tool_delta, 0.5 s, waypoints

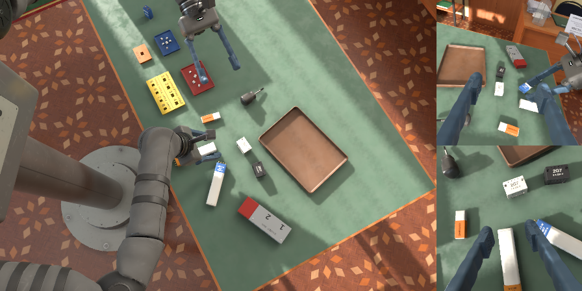R -28 971 253, 46 86 21, 39 1 -92, 48. L -1 823 423, 40 40 -83, -88 -9 -47, 82. Camera 1055, -1 97 25, 100 1 0

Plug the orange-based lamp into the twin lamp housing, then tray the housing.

R465488526498499501500 L501501500499501501500
